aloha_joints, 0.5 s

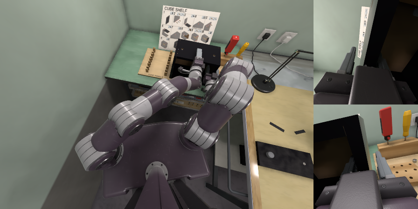R joints 44 36 59 82 -20 -90 4, 477 -485 934, 91 -40 4, -40 -92 -5, 48. L joints -61 66 17 47 50 -53 -129, 529 -368 1020, 92 -39 0, 2 5 -100, 48. Torso joints 695. Base. Camera 1 -14 1548, 41 -7 -91, -18 -98 0
[-1.059, 1.145, 0.304, 0.820, 0.870, -0.918, -2.246, 0.51, 0.768, 0.637, 1.036, 1.428, -0.354, -1.578, 0.065, 0.51, 0.695, 0.000, 0.000, 0.000]

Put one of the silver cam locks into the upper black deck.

[-1.122, 0.924, 0.482, 1.056, 0.823, -1.089, -2.104, 0.51, 0.843, 0.554, 1.126, 1.550, -0.431, -1.677, 0.019, 0.51, 0.695, 0.000, 0.000, 0.000]
